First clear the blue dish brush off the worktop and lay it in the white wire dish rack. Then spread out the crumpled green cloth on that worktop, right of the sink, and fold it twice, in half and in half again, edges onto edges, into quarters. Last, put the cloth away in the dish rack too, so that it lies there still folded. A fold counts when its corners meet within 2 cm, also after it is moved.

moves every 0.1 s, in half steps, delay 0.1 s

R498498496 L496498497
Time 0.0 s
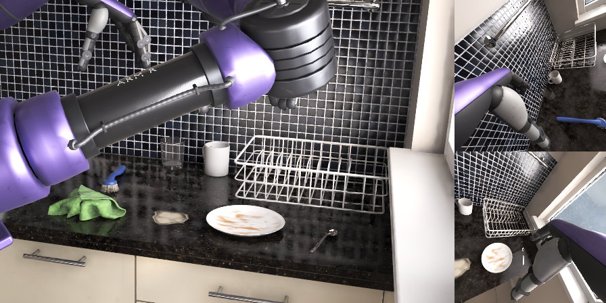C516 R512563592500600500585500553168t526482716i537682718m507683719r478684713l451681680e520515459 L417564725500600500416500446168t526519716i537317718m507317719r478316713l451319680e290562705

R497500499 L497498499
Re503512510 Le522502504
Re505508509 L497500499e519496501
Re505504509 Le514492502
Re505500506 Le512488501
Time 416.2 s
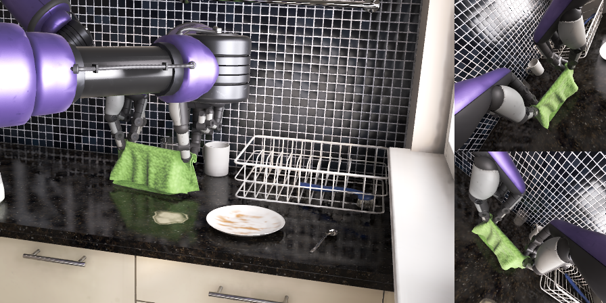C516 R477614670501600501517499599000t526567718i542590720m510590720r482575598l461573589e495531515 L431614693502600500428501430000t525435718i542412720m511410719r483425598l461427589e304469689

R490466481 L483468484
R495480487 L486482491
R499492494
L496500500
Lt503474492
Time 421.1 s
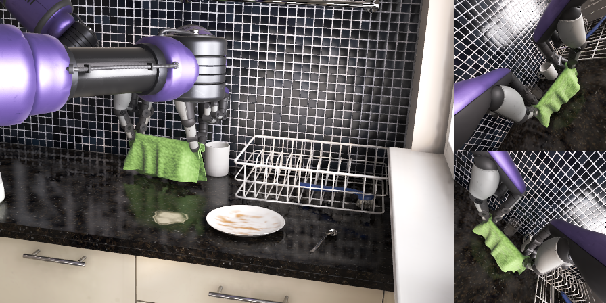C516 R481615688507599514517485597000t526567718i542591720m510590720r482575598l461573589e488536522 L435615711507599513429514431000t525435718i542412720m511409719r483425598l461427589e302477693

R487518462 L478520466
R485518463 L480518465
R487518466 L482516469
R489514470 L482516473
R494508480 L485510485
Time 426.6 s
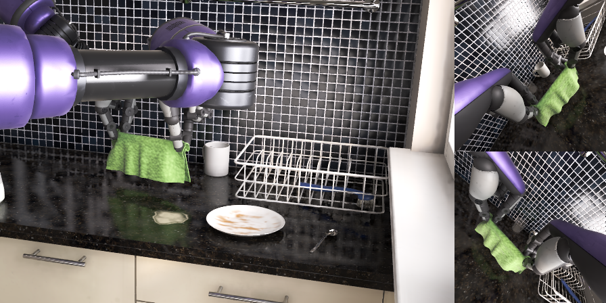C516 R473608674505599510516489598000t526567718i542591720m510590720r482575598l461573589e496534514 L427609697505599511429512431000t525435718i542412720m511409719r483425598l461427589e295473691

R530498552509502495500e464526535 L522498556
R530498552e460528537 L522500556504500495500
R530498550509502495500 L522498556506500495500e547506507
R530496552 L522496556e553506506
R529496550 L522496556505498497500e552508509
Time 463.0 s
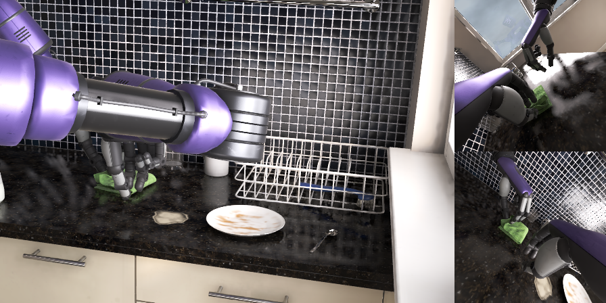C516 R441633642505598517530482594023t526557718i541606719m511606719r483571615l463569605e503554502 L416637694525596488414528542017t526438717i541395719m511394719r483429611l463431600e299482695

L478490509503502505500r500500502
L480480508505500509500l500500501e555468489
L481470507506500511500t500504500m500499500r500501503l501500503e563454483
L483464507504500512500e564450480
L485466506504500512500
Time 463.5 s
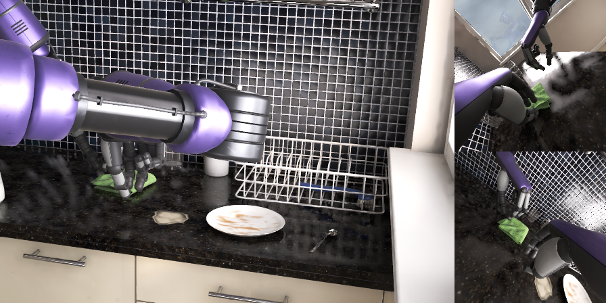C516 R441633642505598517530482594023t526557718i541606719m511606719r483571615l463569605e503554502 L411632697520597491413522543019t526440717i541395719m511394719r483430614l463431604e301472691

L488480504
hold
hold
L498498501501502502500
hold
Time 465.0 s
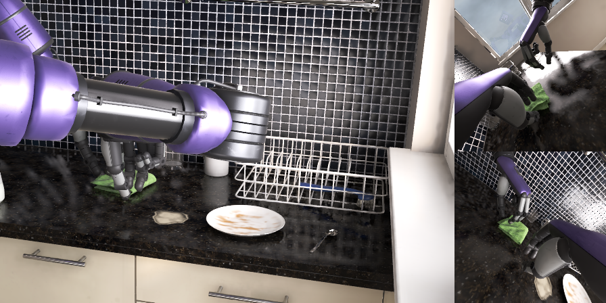C516 R441633642505598517530482594023t526557718i541606719m511606719r483571615l463569605e503554502 L414639695522597489413525543034t526448717i541388719m511388719r483430615l463431605e302482695

L498504496501500497500
hold
hold
hold
hold
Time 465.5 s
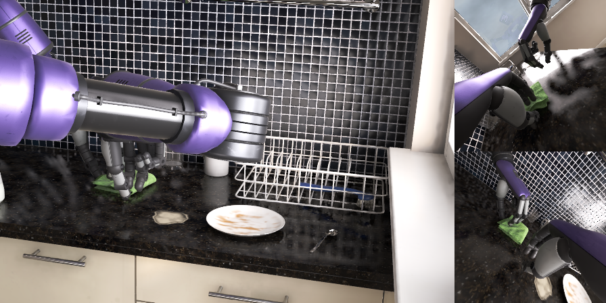C516 R441633642505598517530482594023t526557718i541606719m511606719r483571615l463569605e503554502 L415641695523597489414526543033t526448717i541388719m511388719r483430615l463431605e301484696

hold
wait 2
L499494498499500498500t500506500i500495500m500494500
L503492496498500496500
L501494497497500495500
L499496498
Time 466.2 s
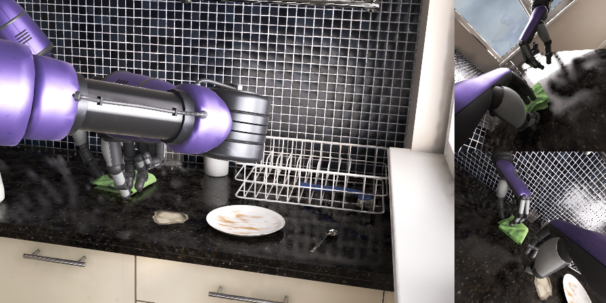C516 R441633642505598517530482594023t526557718i541606719m511606719r483571615l463569605e503554502 L416640694525596487414528543044t526453717i541383719m511382719r483430615l463431605e300485696

L499498498
hold
hold
hold
L499500498502500504500t500496500i500503500m500504500
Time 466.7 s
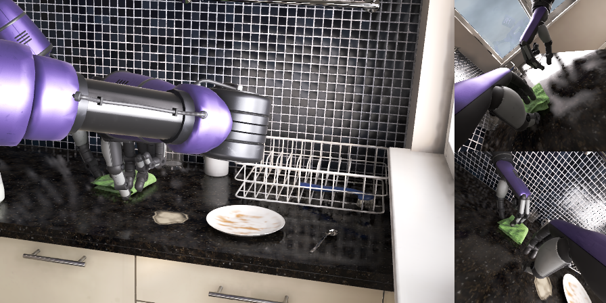C516 R441633642505598517530482594023t526557718i541606719m511606719r483571615l463569605e503554502 L416640694526596487414529543045t526453717i541383719m511382719r483430615l463431605e300486697

L503502496504500507500i500504500m500505500
L506500495505500509500t500496500
L506500495504500507500t500497500i500504500m500505500
L504498495504500503500i500504500m500505500
L503498496503500501500t500497500i500504500m500505500
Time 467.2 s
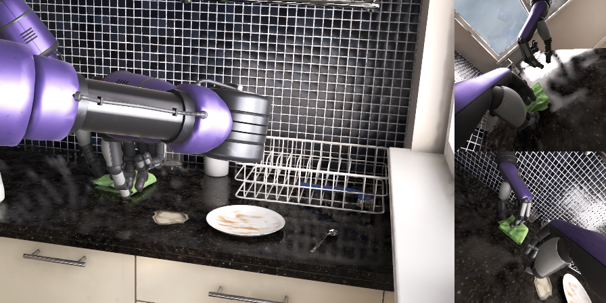C516 R441633642505598517530482594023t526557718i541606719m511606719r483571615l463569605e503554502 L418641693520597490413523544033t526448717i541389719m511390719r483430615l463431605e306482695

L503496496502500504500i500504500m500505500
L503496496504500507500t500497500i500504500m500505500
L504494495506500511500t500497500i500504500m500505500
L506492495506500512500t500497500i500504500m500505500
L506492495505500509500t500497500i500504500m500505500
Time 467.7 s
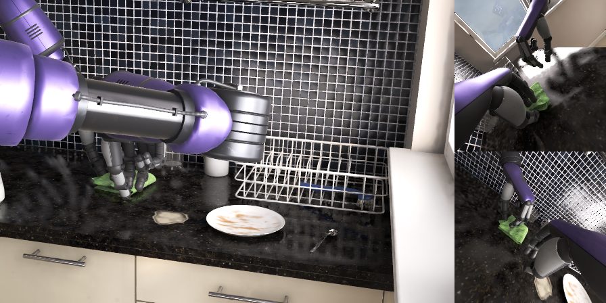C516 R441633642505598517530482594023t526557718i541606719m511606719r483571615l463569605e503554502 L419640693513599493411515544022t526444717i541395719m511396719r483430615l463431605e314475693

L504494495505500506500t500497500i500504500m500505499
L503496496t500497501i500504501m500505500
L504494495502500504500t500496500i500504500m500505500e542506498
L504494495502500504500t500496500i500505500m500505500e542506498
L504494495502500504500t500494500i500506500m500506500e542506498
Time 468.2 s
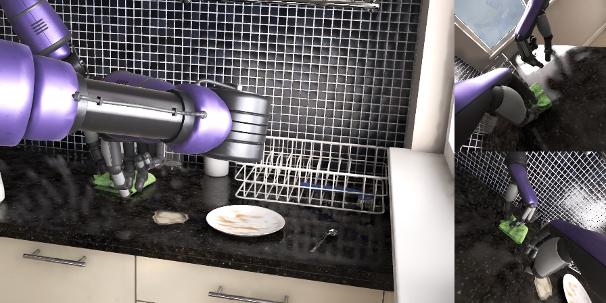C516 R441633642505598517530482594023t526557718i541606719m511606719r483571615l463569605e503554502 L421639692508600496411509544010t527439718i541402719m511404719r483430615l463431605e319472691

L501496497m500505500e537510501
Lt500495500i500506500m500506500e535510502
L496500502502500499500t499494500i500506500m500506500
Lt499493499i500507499m500505499
L497498499t499492499i500505499
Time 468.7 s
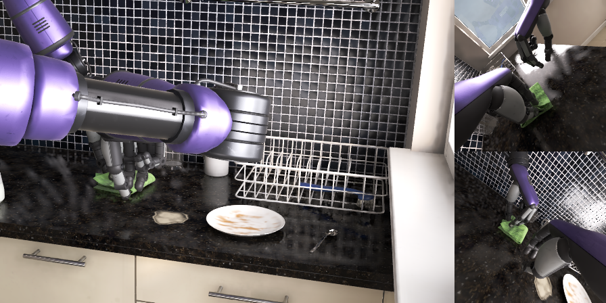C516 R441633642505598517530482594023t526557718i541606719m511606719r483571615l463569605e503554502 L421639692507600497411508545000t527435719i542409720m512409721r483430615l463431605e320471690

Lt500488497i499506498m499507497r500500498l500500498
Lt501480494i497510497m499511495r500500495l500500495
L499492498501500502500t502473490i496514495m498514493l501500495e536508499
L504480495503500505500r500500495l501499496e545492490
L510468493505500509500r500500495l501499496e554480483
L511464492506500511500r499499495l501499496e559474478
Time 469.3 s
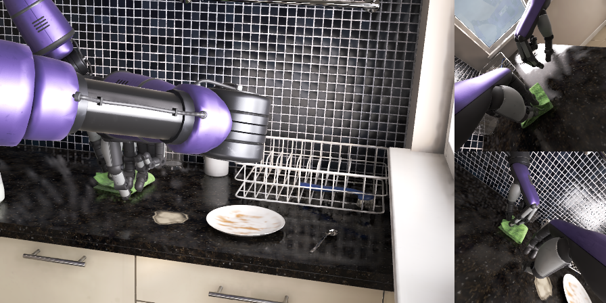C516 R441633642505598517530482594023t526557718i541606719m511606719r483571615l463569605e503554502 L422637691505600498411506544000t527435719i542411720m511412720r483430609l463431599e321468688

L508472494505500509500r499499495l501499496e556482482
L503486496r499499495l500499496e545498492
Lt502472491r500499495l500499496e537512501
Lr500499496l500499496
Lr500498497l500499497
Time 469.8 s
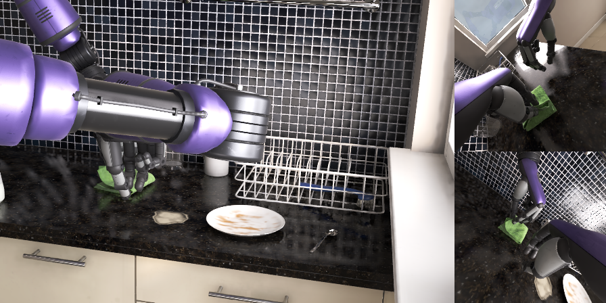C516 R441633642505598517530482594023t526557718i541606719m511606719r483571615l463569605e503554502 L423633690500600500410500544000t527435719i542411720m510412720r483429602l462429592e324463685

L499494498r499498498l500498497
L511486494r499498498e532510501
L523474488r499497498e534508500
L535466481e537504497
L543462478e538508498
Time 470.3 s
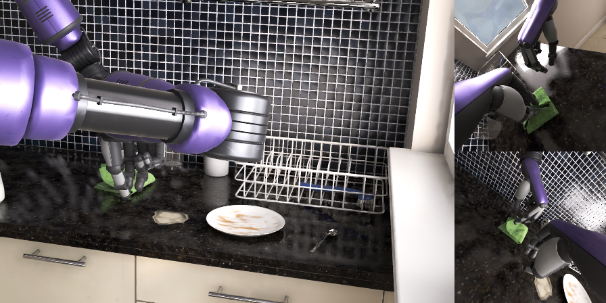C516 R441633642505598517530482594023t526557718i541606719m511606719r483571615l463569605e503554502 L427629689500600500410500544000t527435719i542411720m510412720r482426598l461426589e325462685

L546466476e538512500
L549470477e540518504
L551480476e541528510
L555486476e543536514
L554494474e545542517
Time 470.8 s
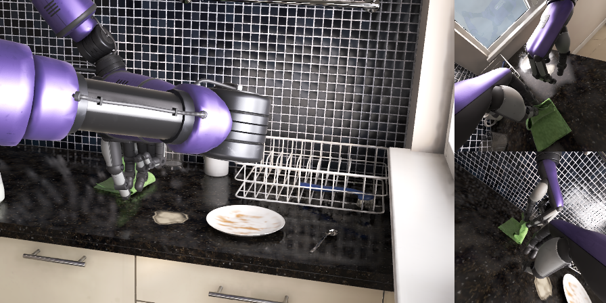C516 R441633642506598517530482594023t526557718i541606719m511606719r483571615l463569605e503554502 L441622683499600500410499545000t527435719i542411720m510412720r482425598l461426589e330462683

L554500474e546548519
L554506474e551548516
L552512475e562548511
L551520476e564550510
L550524474e564552510
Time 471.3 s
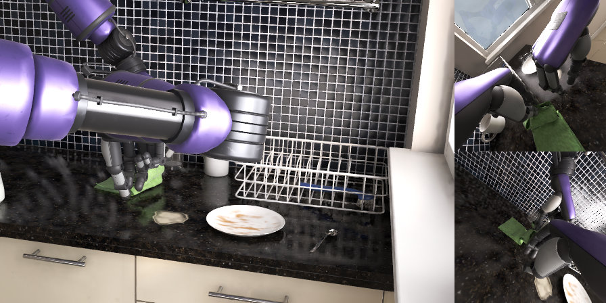C516 R441633642506598517530482594023t526557718i541606719m511606719r483571615l463569605e503554502 L456624676498600500411498545000t527435719i542411720m510412720r482425598l461426589e342467683

L544532477e561554509
L541536479e557564513
L537542481e545576522
L534544482e539580523
L524540485e532576522
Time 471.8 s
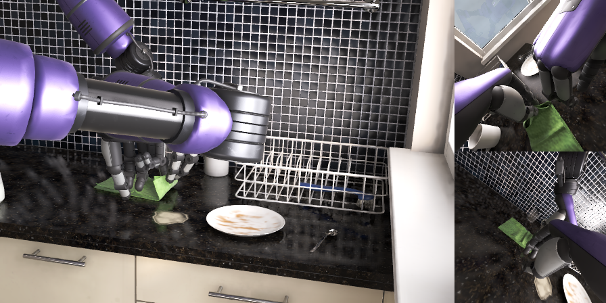C516 R441633642505598517530482594023t526557718i541606719m511606719r483571615l463569605e503554502 L468634670498600500411498545000t527435719i542411720m510412720r482425598l461426589e354477684

L515532490e522566520
L506514495e516554517
L498504496
hold
hold
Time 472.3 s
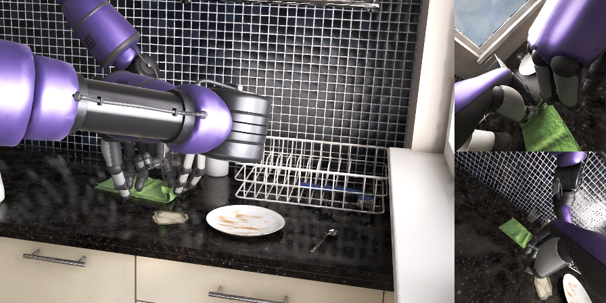C516 R441633642505598517530482594023t526557718i541606719m511606719r483571615l463569605e503554502 L472640669500600500410500545000t527435719i542411720m510412720r482425598l461426589e355483687

hold
hold
L504500498
L509500495e528532501
L511500492e528532501
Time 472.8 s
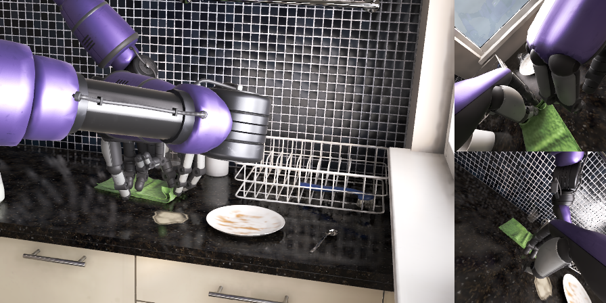C516 R441633642505598517530482594023t526557718i541606719m511606719r483571615l463569605e503554502 L473640668500600500410500544000t527435719i542411720m510412720r482425598l461426589e355484687

L510500493e528534501
L504500495e523530501
Le520530503
hold
hold
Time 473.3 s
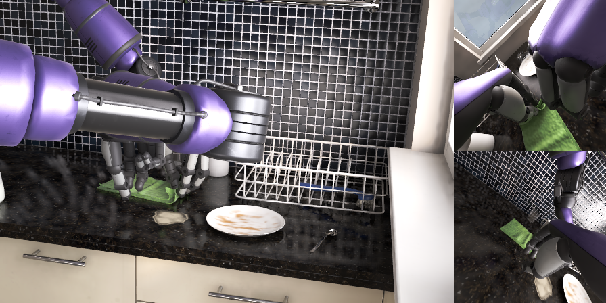C516 R441633642505598517530482594023t526557718i541606719m511606719r483571615l463569605e503554502 L475641667500600500410500545000t527435719i542411720m510412720r482425598l461426589e356485687

hold
Lt502475491i497511495m500510494r500500501l501501501
Lt501487495i500497500m500500497r500502506l501500504
Lt500501498i498496497m500488499r500504514l502505509
Lt499508500i499485501m500484500r500502510l502504513
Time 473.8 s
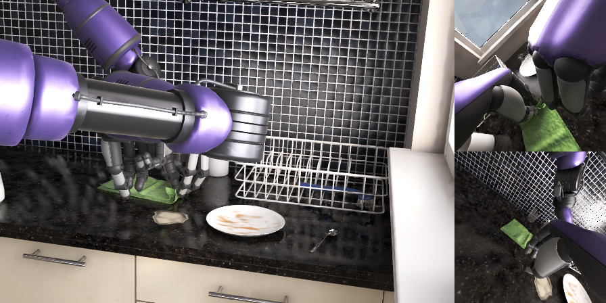C516 R441633642505598517530482594023t526557718i541606719m511606719r483571615l463569605e503554502 L475641667500600500410500545000t527433717i542407720m511407719r482428604l462428593e355485687

Lt499511500i500483501m500484500r500501505
Lt499511500i501486500m500491500r500500504l500501506
Lt500505500i500496499m500498500
Lt500500501i500501499r500500504
Lt501498500i500499500m500499500r500500503
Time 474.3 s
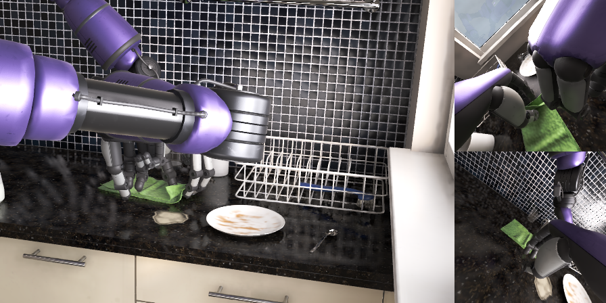C516 R441633642505598517530482594023t526557718i541606719m511606719r483571615l463569605e503554502 L475641667500600500410500544025t526444718i541392719m511393719r483429613l462432604e355485688

L501498497t501493498i500502499m500502499r500501500l501499499
L503498496t501489497i499505499m500504498r500500495l501499495
L504498495t501488498i499506499m500506499l502499495e525528500
L506498495t501489498i499505499m500505499r500500495l501499496e523530501
L510498493t500495499m500502500r500499495l501499496e528536501
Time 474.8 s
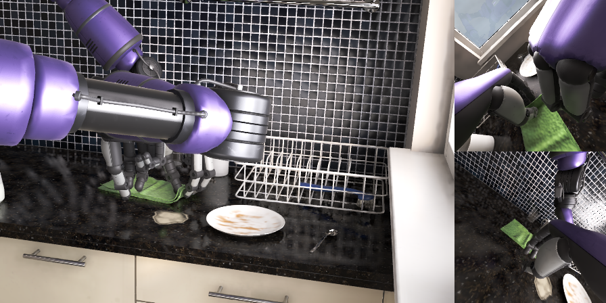C516 R441633642505598517530482594023t526557718i541606719m511606719r483571615l463569605e503554502 L476641667500600500410500544006t528431715i540398718m511398718r483429609l463431599e356486687

L515498490t499500500i500501500r500499495l501499496e526538502
L520496487t499504502i501499501m500499501r500499495l501499496e527544504
L522494486t499505502r500499495l500499496e527544504
L524492485m500499501e527546504
L526486484r499498499l500500499e524542503
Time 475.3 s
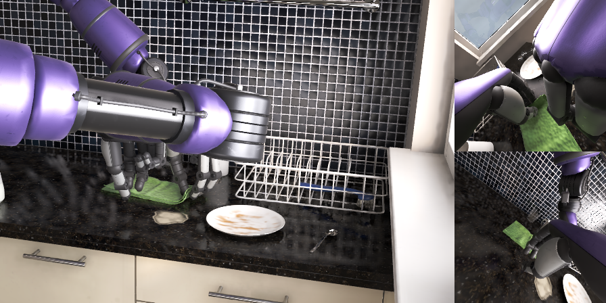C516 R441633642505598517530482594023t526557718i541606719m511606719r483571615l463569605e503554502 L482640664500600500410500545010t526434717i541397719m511398718r483428602l463429593e359490688

L525484483t500502500r499499503l500501503e521544505
L519484488r499500505l501501504e518538504
L508488494t500508501i500497501m500496501r500504508l501504507e515532503
Lt500507501r501504507l502504506e513532504
Lr500503506l501502505
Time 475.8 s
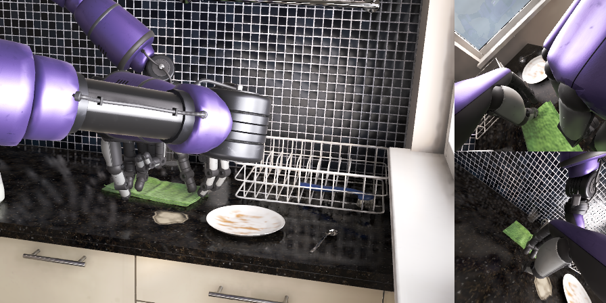C516 R441633642505598517530482594023t526557718i541606719m511606719r483571615l463569605e503554502 L486638662500600500410500545019t526440717i541395719m511395719r483431610l463433600e360491688

Li500499500r500500504l501500503
L494492501t500507500i500493500m500494500l500499502
L482480509t500515500i500485500m500485500r500498502l500499502
L468470517t500518500i500483500m500482500r500498502
L455472521i500487500
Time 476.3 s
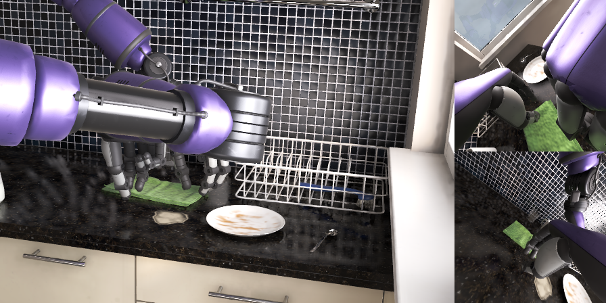C516 R442633642505598517530482594023t526557718i541606719m511606719r483571615l463569605e503554502 L483635664501600500410501544048t526455718i541381720m511380719r483430615l463432604e355489689

L448484525
L447494528e470528520
L445500529e473534521
L442502528e473530518
L444500527e475530517
